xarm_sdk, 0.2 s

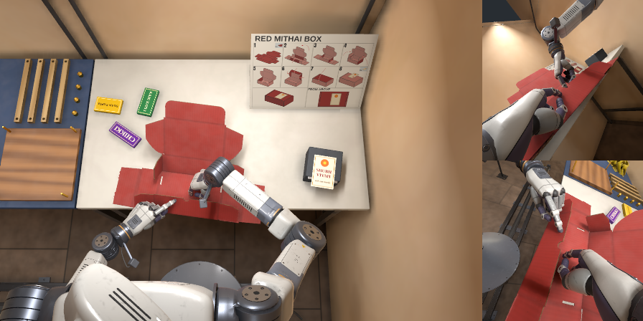R 420 -82 831, -24 -26 -94, 32 89 -33, 0, tips 33 78 95, 28 114 120, 5 40 64, -10 37 58, -22 38 54. L 368 82 803, 42 -45 -79, -56 56 -62, 0, tips 32 -78 95, 28 -117 118, 6 -40 64, -10 -38 59, -22 -38 55. Base. Camera 131 -194 2188, 29 0 -96, 0 -100 0
right.set_servo_cartesian([420.4, -81.8, 831.0, -160.7, -7.3, 157.7])
right.set_gripper_position(0)
right.move_thumb(32.6, 78.1, 94.6)
right.move_index(28.1, 113.6, 120.4)
right.move_middle(5.4, 40.0, 64.0)
right.move_ring(-9.8, 37.3, 58.5)
right.move_little(-22.2, 37.9, 54.4)
left.set_servo_cartesian([367.9, 82.5, 803.0, -141.7, -1.0, -135.8])
left.set_gripper_position(0)
left.move_thumb(32.1, -77.9, 94.6)
left.move_index(28.4, -116.7, 118.2)
left.move_middle(5.7, -40.5, 63.7)
left.move_ring(-9.8, -37.8, 58.6)
left.move_little(-22.2, -37.9, 54.7)
base.move(0.0, 0.0, 0.0)

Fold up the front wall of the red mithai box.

right.set_servo_cartesian([416.3, -88.9, 814.9, -155.7, -7.1, 157.0])
right.move_thumb(33.1, 78.1, 94.7)
right.move_index(25.8, 103.3, 124.1)
right.move_middle(5.3, 40.0, 63.9)
right.move_ring(-9.8, 37.4, 58.4)
right.move_little(-21.8, 37.5, 54.0)
left.set_servo_cartesian([376.3, 86.6, 796.0, -145.2, -0.6, -136.6])
left.move_thumb(32.0, -77.9, 94.6)
left.move_index(25.5, -107.8, 121.7)
left.move_middle(5.7, -40.6, 63.7)
left.move_ring(-9.9, -37.8, 58.5)
left.move_little(-22.0, -37.1, 54.8)
